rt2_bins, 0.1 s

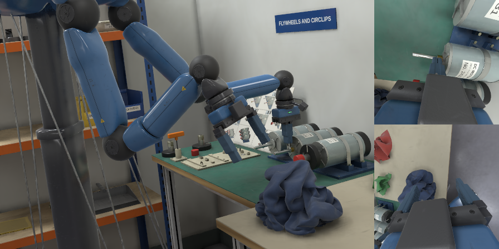R 506 -306 260, 43 -9 -90, -65 -72 -24, 94. L 601 361 118, 0 0 -100, 82 58 0, 0. Camera 595 -1547 562, -19 97 -18, 98 17 -11

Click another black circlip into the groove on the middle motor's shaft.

0 128 128 128 128 128 128 0 127 129 127 124 133 128 255
